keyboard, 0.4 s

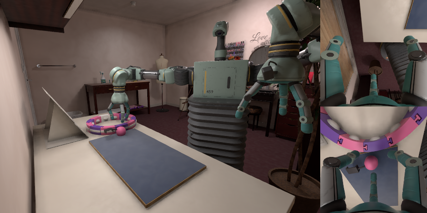R -231 260 862, -4 100 1, 100 4 -7, 75, tips 0 -46 147, 39 23 146, -39 23 147. L 298 124 399, 0 100 0, -94 0 35, 142, tips 0 82 147, 71 -41 147, -71 -41 147. Base. Camera 356, 0 22 97, 100 2 0

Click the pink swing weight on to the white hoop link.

R> d2 s16 i1 q44 l1
